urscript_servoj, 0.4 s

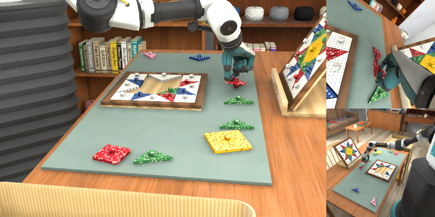R joints 23 42 65 64 -65 -47, 498 -507 50, 0 0 -100, 91 42 0, 2, tips 18 34 106, 18 58 108, 7 44 67, -10 40 59, -21 40 54. Torso joints 361. Base. Camera -206 -1314 414, 46 80 -39, 86 -51 -3
servoj([0.4076, 0.7351, 1.1364, 1.1227, -1.1390, -0.8150])
rq_move(249)
set_thumb([0.018, 0.034, 0.106])
set_index([0.018, 0.058, 0.108])
set_middle([0.007, 0.044, 0.067])
set_ring([-0.010, 0.040, 0.059])
set_little([-0.021, 0.040, 0.054])
set_torso([0.361])
set_base([0.000, 0.000, 0.0000])

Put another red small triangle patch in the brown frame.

servoj([0.0199, 0.7988, 1.6601, 1.0582, -1.0253, -0.4396])
rq_move(254)
set_thumb([0.018, 0.037, 0.104])
set_index([0.019, 0.055, 0.106])
set_middle([0.007, 0.044, 0.064])
set_ring([-0.010, 0.042, 0.057])
set_little([-0.021, 0.042, 0.052])
set_base([0.000, 0.000, 0.0007])
